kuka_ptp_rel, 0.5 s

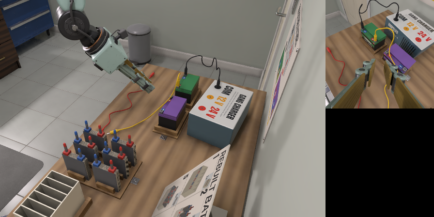R joints 34 45 140 12 -44 3, 585 -428 151, 43 -46 -78, -74 -67 -1, 27. Torso joints 229. Base. Camera -142 -784 715, 71 28 -64, 38 -92 2

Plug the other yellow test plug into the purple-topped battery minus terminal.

PTP_REL {A1 4.58, A2 -2.92, A3 -10.14, A4 -4.77, A5 38.12, A6 -1.42}
